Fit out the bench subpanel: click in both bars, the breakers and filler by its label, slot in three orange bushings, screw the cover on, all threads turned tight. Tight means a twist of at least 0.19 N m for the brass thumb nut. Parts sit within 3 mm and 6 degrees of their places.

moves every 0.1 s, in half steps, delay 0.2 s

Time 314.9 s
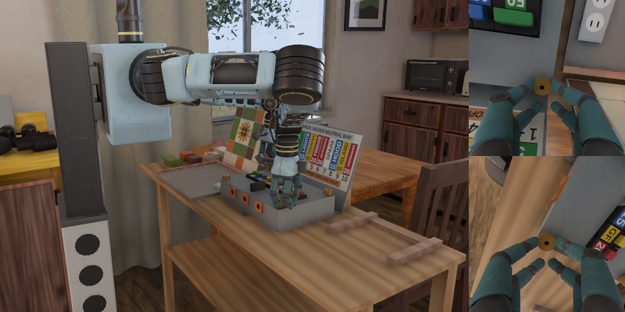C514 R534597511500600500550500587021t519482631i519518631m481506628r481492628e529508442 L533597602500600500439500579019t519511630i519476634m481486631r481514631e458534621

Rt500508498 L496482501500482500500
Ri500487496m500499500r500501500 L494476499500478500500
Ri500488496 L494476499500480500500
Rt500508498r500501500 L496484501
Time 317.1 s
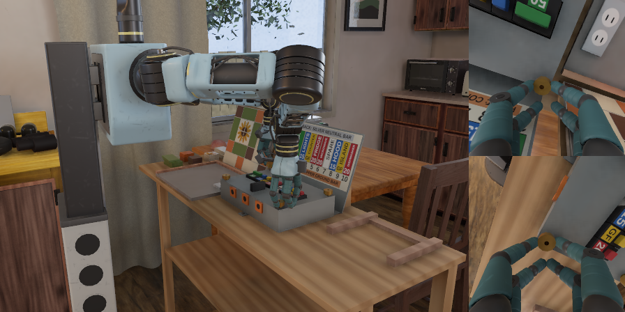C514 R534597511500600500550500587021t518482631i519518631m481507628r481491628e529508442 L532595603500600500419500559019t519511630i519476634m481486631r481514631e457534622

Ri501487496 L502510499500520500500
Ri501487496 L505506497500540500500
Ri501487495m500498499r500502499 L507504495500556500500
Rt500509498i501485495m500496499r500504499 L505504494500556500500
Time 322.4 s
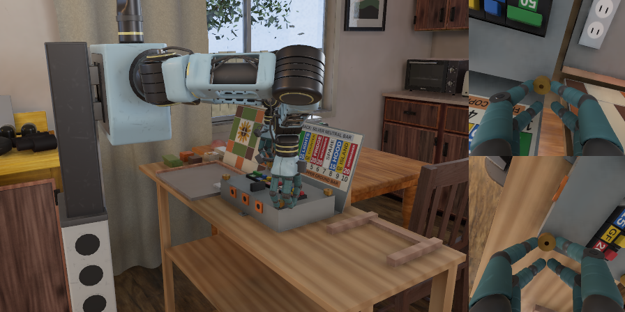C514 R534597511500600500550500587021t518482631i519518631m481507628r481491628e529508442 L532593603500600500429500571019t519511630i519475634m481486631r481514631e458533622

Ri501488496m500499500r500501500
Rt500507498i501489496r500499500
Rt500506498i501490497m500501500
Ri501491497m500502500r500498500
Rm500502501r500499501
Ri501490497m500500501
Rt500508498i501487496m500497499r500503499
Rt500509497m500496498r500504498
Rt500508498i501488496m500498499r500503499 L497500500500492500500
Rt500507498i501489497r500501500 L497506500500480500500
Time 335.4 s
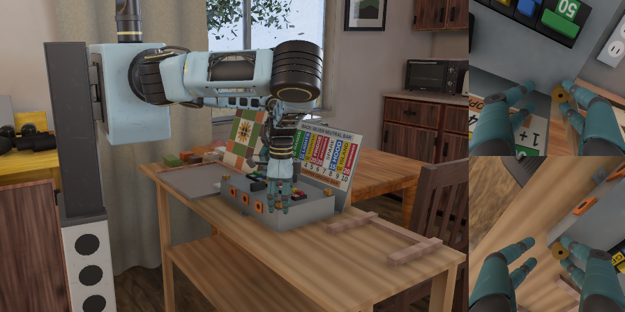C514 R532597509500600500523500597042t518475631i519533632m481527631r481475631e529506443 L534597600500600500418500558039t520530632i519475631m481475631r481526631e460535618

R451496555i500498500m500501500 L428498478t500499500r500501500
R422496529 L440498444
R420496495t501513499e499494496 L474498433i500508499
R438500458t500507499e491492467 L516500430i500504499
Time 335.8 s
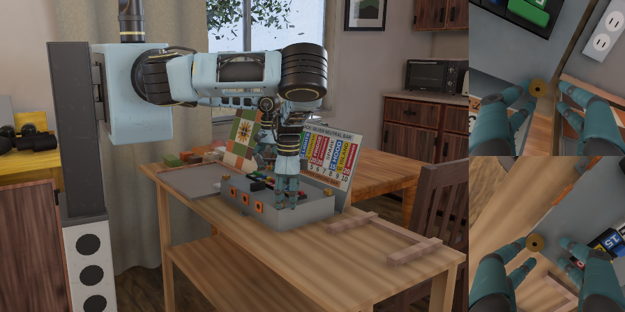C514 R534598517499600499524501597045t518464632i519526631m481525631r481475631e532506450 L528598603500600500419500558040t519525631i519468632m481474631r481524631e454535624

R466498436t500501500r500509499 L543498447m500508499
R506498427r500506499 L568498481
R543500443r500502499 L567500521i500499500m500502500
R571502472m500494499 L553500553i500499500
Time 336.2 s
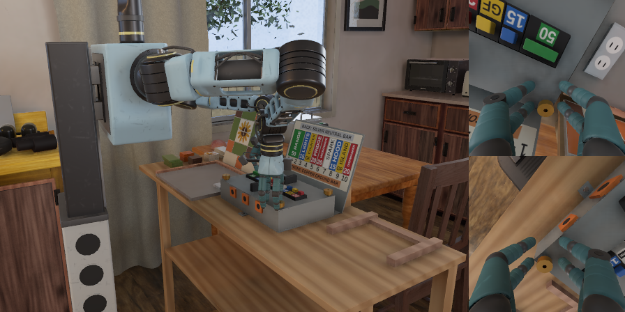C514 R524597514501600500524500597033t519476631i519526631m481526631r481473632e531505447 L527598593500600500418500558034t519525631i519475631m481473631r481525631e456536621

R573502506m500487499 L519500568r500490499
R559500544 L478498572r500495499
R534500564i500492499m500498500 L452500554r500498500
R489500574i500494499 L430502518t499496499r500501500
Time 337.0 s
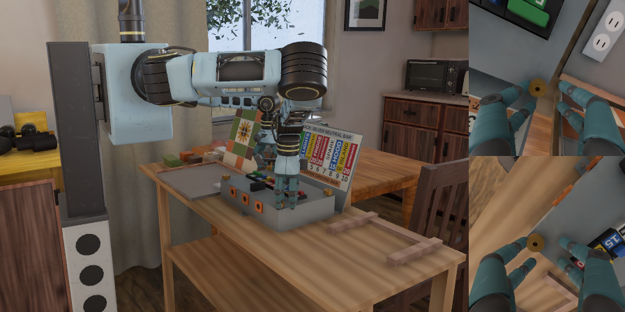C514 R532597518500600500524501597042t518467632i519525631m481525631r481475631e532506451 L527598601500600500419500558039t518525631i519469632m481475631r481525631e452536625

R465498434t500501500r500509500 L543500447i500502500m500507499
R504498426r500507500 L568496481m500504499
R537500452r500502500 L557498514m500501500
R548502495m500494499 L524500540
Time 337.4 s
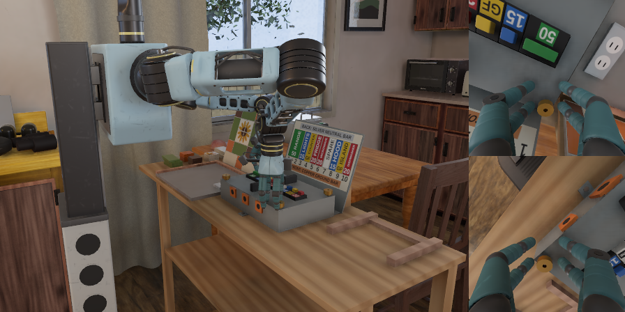C514 R524597512501600500524500597034t518476631i519525631m481527631r481474631e530505444 L529598593500600500418500558034t518525631i519475631m481474631r481526631e459537619

R547502521m500488499 L497500547r500490499
R540500525m500490499 L489500550
R530498518m500497500 L493498542r500498500
R519498509
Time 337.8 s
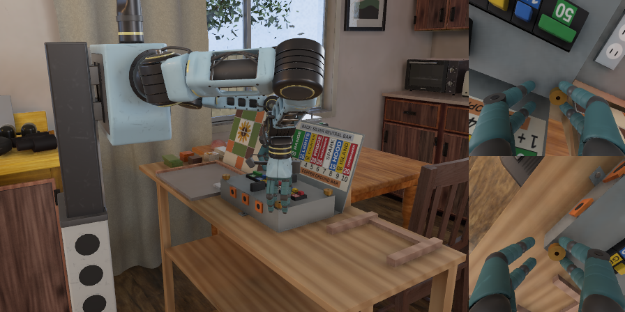C514 R531597510500600500524500597035t518475631i519526631m481526631r481475631e530505444 L533598598499600500419500558034t518525631i519475631m481475631r481526631e459536619

Rm500502500
Lr500501500
Rm500501500
hold
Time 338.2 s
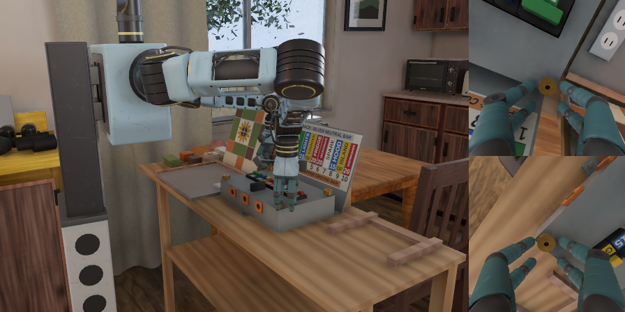C514 R534597512500600500524500597035t518475631i519526631m481525631r481475631e530505445 L533598602500600500419500558034t518525631i519475631m481475631r481525631e458535620

hold
Rt500512500i500487500m500488500r500512500 Lt500488500i500512500m500512500r500488500
Rm500487500
Rt500506500i500494500m500494500r500506500 Lt500492500i500508500m500509500r500491500
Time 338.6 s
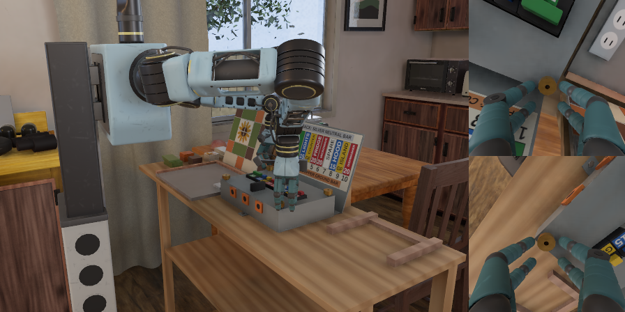C514 R534597512500600500524500597031t518477632i519524632m481524631r481476631e530505445 L533598602500600500419500558030t518523631i519477631m481476631r481524631e458535620

Rt500509496i500487494m500488495r500511495 Lt500492496i500512495m500512495r500489495
Rt500520489i500470483m500474485r500525485 Lt500480489i500529484m500526485r500475485
Rt500527485i500461475m500467477r500533478 Lt500474485i500538475m500533477r500468478
R499498498500512500500t500528484i500460473m500472479r500528480 L499498498500510500500t500474485m500526481r500474482
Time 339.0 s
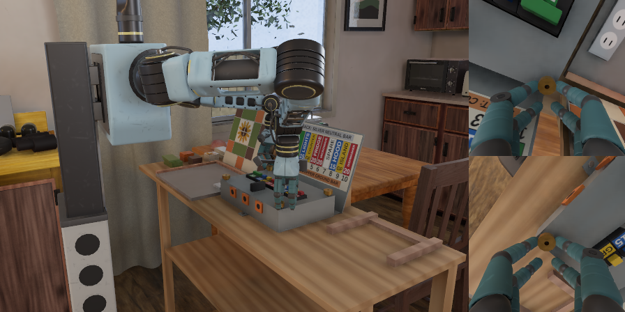C514 R534597512500600500524500597020t518481631i519518631m481508628r481492627e530505445 L533598602500600500419500558019t518518631i519483631m481493628r481508627e458535620

R497498495500532500500t500529484i500459471m500474480r500526481 L502498496500530500500t500471484i500540472m500526480r500474481
R495498493500550500500t500529483i500459470m500474479r500527480 L504496495500548500500t501471484i500541471m500527479r500473480
R494496492500560500500 L504496492500560500500i500541470
R493496490500564500500 L506496491500564500500
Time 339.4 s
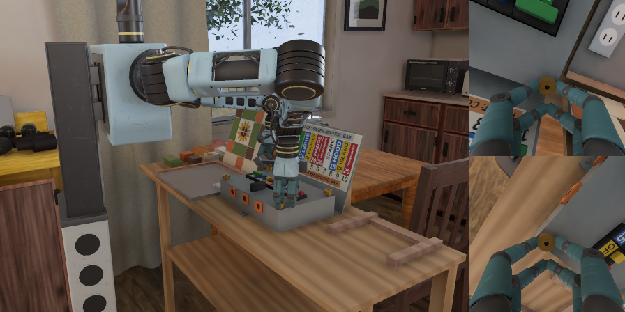C514 R534598511500600500536500593019t518482630i519517631m481504626r481495625e530506444 L533598602500600500426500568017t518517630i519483631m481496626r481505626e459535620

R491496491500566500500t500529484e498498494 L503496490500566500500
R491496491500566500500e498498494 L502496489500566500500
R490496493500566500500e498500494 L502496489500566500500
R491496494500556500500e499500498 L500496490500556500500
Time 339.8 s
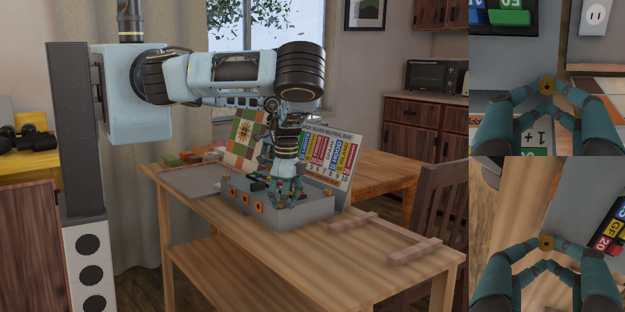C514 R534598510500600500563500578019t518482630i519517631m481504626r481495625e530506443 L534598601500600500451500587017t519517630i519483631m481496626r481505626e460534619

R494496495500536500500 L498496494500536500500
hold
hold
R497496500
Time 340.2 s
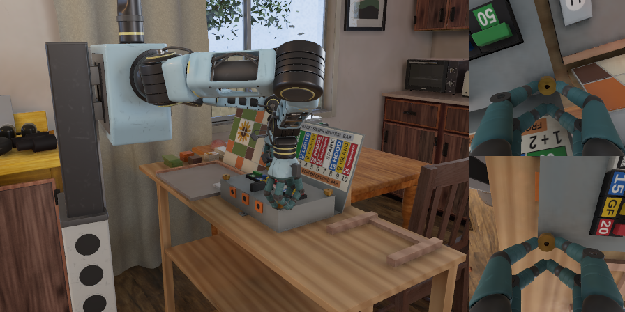C514 R533598509500600500582500557019t518482630i519517631m481504626r481495625e529506442 L535598599500600500478500597017t519517630i519483631m481496626r481505626e461534619

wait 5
R497494500 Lt499471484i501541469
L496494501
Li501541469
Li501541469
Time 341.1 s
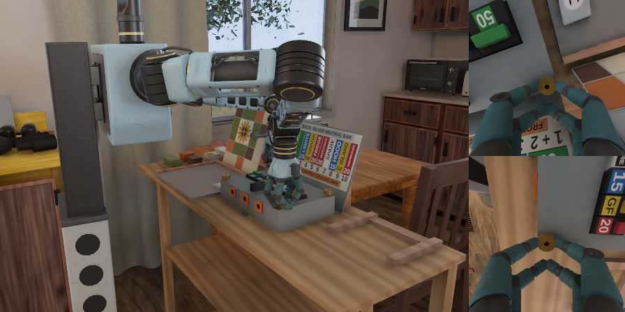C514 R533598509500600500583500556019t518482630i519517631m481504626r481495625e529506442 L535598599500600500478500598017t519517630i519483631m481496626r481505626e461534619

Lt500472484i501542469
Li501542469
Li501542469
R496494498500506500500t500515494i500476488m500485491r500515491 L497494500500506500500t500485494i501524488m500515491r500485491
R496494498500512500500t500501500i500501500m500499500r500499500 L496494498500512500500t499500500i500500499m500499500r500499500
R496494498500518500500t500498500i500502500m500502500r500498500 L498494497500518500500t500502500i500498500m500498500r500502500
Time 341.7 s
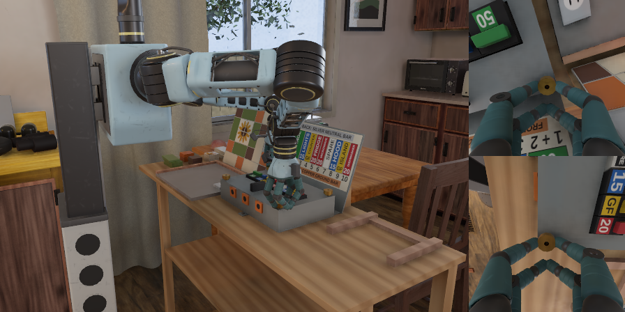C514 R533598509500600500583500556019t518482630i519517631m481504626r481495625e529506442 L535598599500600500478500598017t519517630i519483631m481495626r481505626e460534619

R496496498501518502500t500496500i500504500m500504500r500496500 L497496495500518500500t500504500i500497500m500496500r500504500
R496498498501514502500t500494500i500506500m500511502r500490502 Lt500507500i500495500m500490502r500511502
Rt500493500i500506499m500514503r500487503 L498500497500508500500t500508500i500494500m500487503r500513503
R498500501500490500500t501497501i500504500m500514504r500487504 L498500501500492500500t500504501m500486504r500513504
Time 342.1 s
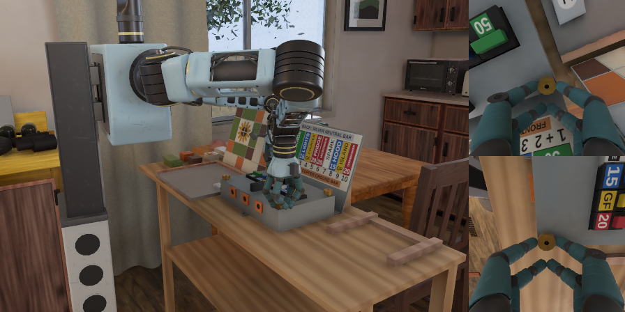C514 R532597509500600500588500548028t518478630i519522631m481509626r481490626e529506442 L535597599500600500487500599026t519522630i519479631m481491627r481510626e461533619

R502498503500466500500m500510503r500490503 L497498507500468500500i500498500m500490503r500510503e503492500
R503498505500444500500m500507502 L494498509500448500500m500493502r500507502
R506498508500430500500r500496501 L494498512500434500500
R506500508500424500500 L493498510500430500500
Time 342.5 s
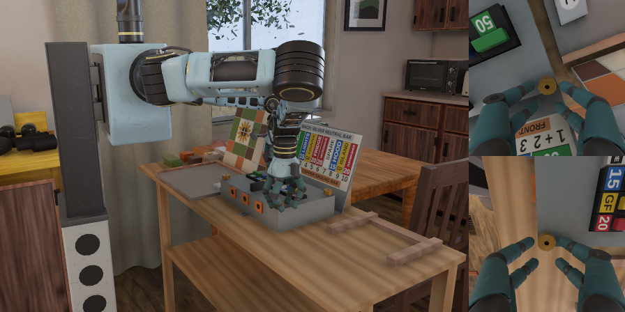C514 R532597509500600500583500556035t519474631i519526631m481522630r481478630e529506442 L535598599500600500479500598035t519526631i519475631m481478630r481522630e461533619

R505498511500422500500r500498501 L490500514500426500500r500504501
R504498512500422500500 L489500513500426500500m500499500
R504498512500424500500 L490500510500428500500
R498498511502436499500 L488498504500440500500
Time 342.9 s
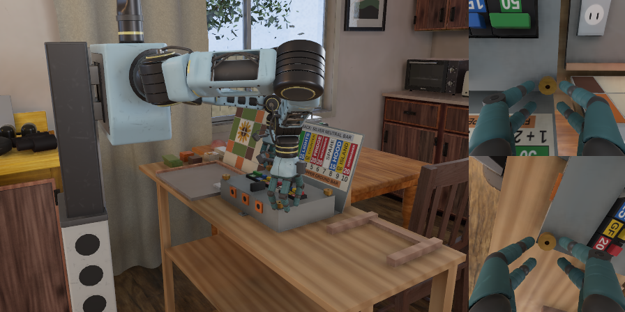C514 R534597511499600500549500587035t519475631i519526631m481525631r481475631e530505444 L534597601500600500440500580035t519526631i519475631m481475631r481525631e460533620

R489498508502458499500 L485498493500462500500
R469498515 L472498481
R448498527e508496536 L451498466
R438498520 L455498454
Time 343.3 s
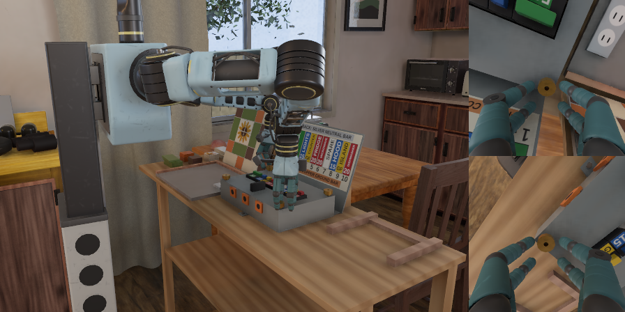C514 R533597512500600500524500597035t519475631i519526631m481525631r481474631e530505445 L532597601500600500422500562035t519526631i519475631m481475631r481526631e459534621

R439498490 L482498444
R466498460 L522498455
R506500439 L555498480
R544500449 L560498516
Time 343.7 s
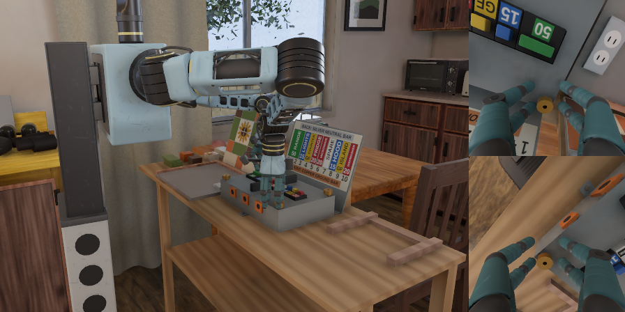C514 R524597513500600500522500598035t519475631i519526631m481525631r481474631e530505446 L528597594500600500421500561035t519526631i519475631m481475631r481526631e457535621

R569502473 L550498550r500493499
R575502508m500487499 L521500566r500489498
R557500545m500491499 L481498573r500494499
R536500568i500493499m500497500 L456500566r500498500
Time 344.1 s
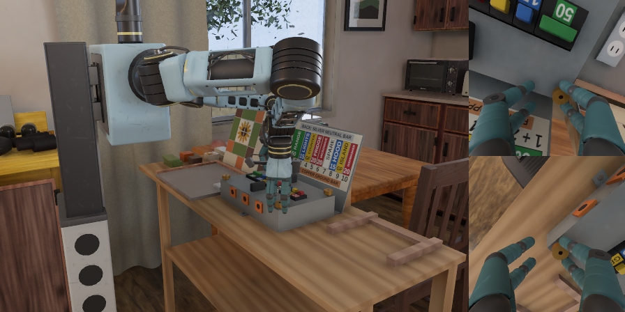C514 R531597508499600501521499598041t519475631i519532632m481527631r481474631e529505441 L534597597499600500421499561036t521527631i519475631m481475631r481527631e462534617

R496502577i500492499m500500499e519498578 L437504528r500501500
R452498557499502498500i500497500m500501500e513494560 L430500484r500501500
R423496526t500507499 L437498447500500500500
R417496493t500514498i500501500 L468498432i500509499
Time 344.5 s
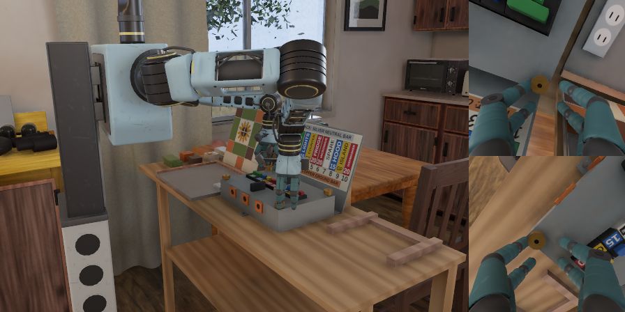C514 R534597517499600499522501598046t518463632i519525631m481525631r481474631e532505451 L529597603500600500421500561042t519526631i519467632m481475631r481525631e454534624

R437498457t500508498 L512500430i500505499
R448498431t500502500 L536498433i500501500
R471496422t500499500 L550492467
R530494442 L559494510t501495499i500500501m500500501r500499500
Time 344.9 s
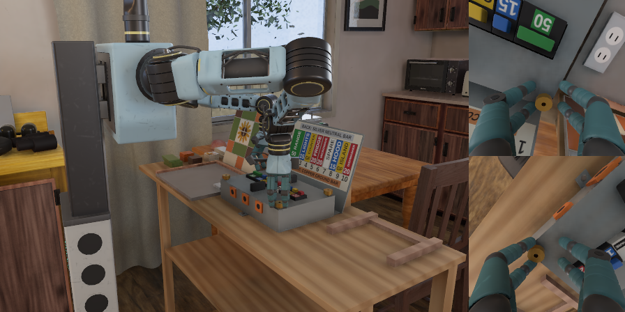C514 R526597514500600500521500598033t519477630i519526631m481525631r481474631e531504447 L528598595499600500420499560039t518532632i519476630m481476630r481525631e456535623

R570502474 L557500548t500493498i500510498m500510498r500486497
R583504509m500485498 L529502568t500489496i500518494m500518494r500475493
R564502545m500487498 L486502569t500499500i500498500m500498500r500498500
R543500567m500496500 L457500563t499500501
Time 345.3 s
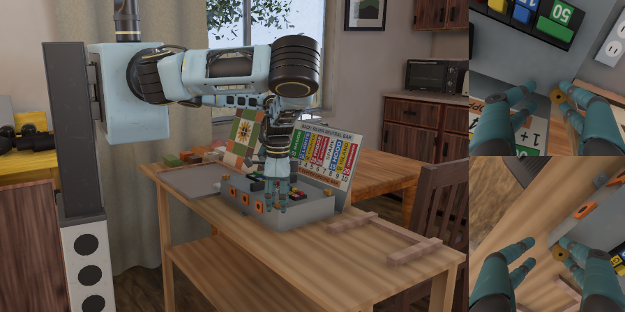C514 R529597508500600500521500598034t519475631i519525631m481531632r481474631e529504441 L534597596499600499421500561030t520526631i519479630m481479630r481523631e461534617

R520502576e517496569 L444504532t498505502
R467504558m500502500 L440508489t499503501i500496501
R429498528 L443504452t499501500i500503500
R418496495t500512499m500501500 L468498432i500507500
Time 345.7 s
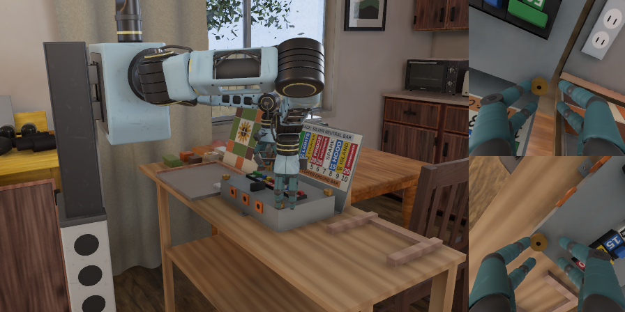C514 R534597517499600499522501598045t518464632i519525631m481524631r481474631e532504451 L529597603500600500421500561041t519526631i519468632m481476631r481525631e454534624

R433496457t500510499 L509498430
R449496433t500502500 L537498434i500503500
R473494421 L551494468i500499500
R506492449t500498500r500492501e484516447 L542494504t501493499
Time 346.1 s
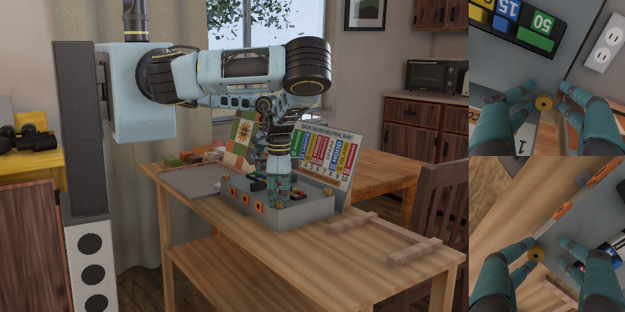C514 R530597516502600500520500598033t518476631i519525631m481526631r481481630e532503450 L528598596500600500420500560035t518528632i519477631m481475631r481525631e454535624

R540500494r500497500e499516491 L522496534t501493499
R552504522t500499500m500487498r500499500e508516521 L505502548r500492499
R549504527m500485497 L499504550r500493498
R533500518m500495499 L496502540t500501500r500498499
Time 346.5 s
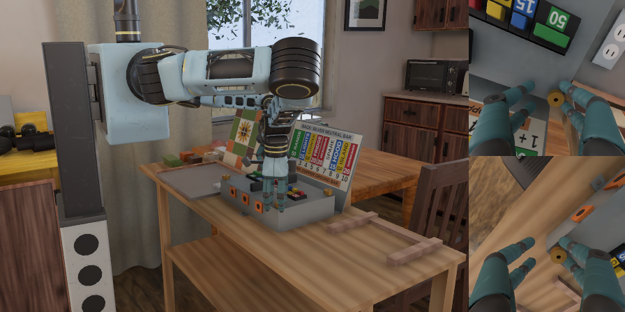C514 R530597510500600500522500598035t518475631i519525631m481529632r481474631e529505443 L533597597500600500421500561034t519525631i519475631m481475631r481527632e460535619

R516498508m500499500
Rm500502501
hold
Lt500499500
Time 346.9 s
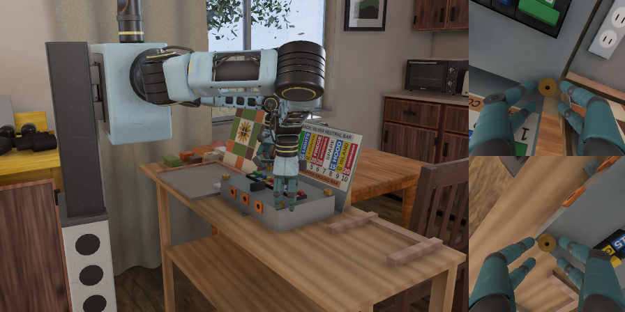C514 R534597512500600500522500597035t518475631i519525631m481524631r481474631e530506445 L533597602500600500421500561035t519526631i519474631m481475631r481525631e458534621

hold
hold
hold
hold
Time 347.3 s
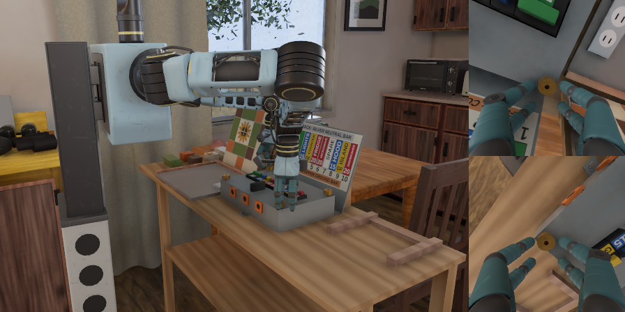C514 R534597512500600500522500597035t518475631i519525631m481525631r481474631e530506445 L533598602500600500421500561034t519525631i519474631m481475631r481525631e458534620

R499500498 L500500500
hold
hold
R497500500 L497500500
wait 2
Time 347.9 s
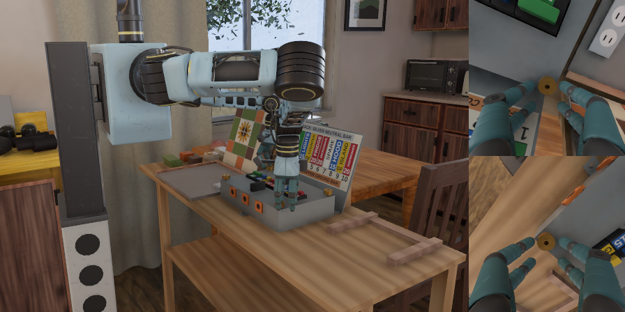C514 R535597512500600500522500597035t518475631i519525631m481525631r481474631e530506445 L533598602500600500421500561034t519525631i519474631m481475631r481525631e459534620

hold
Rt500505500i500495500m500494500r500506500 Lt500494500i500506500m500505500r500495500
Rt500511500i500489500m500488500r500512500 Lt500488500i500512500m500511500r500489500
Rt500511500i500489500m500488500r500512500 Li500512500m500511500r500489500
Rt500503499i500495499m500494498r500506499 Lt500497499i500505498m500505499r500496499
Rt500512495i500481492m500482491r500517492 Lt500486493i500522489m500519491r500482491
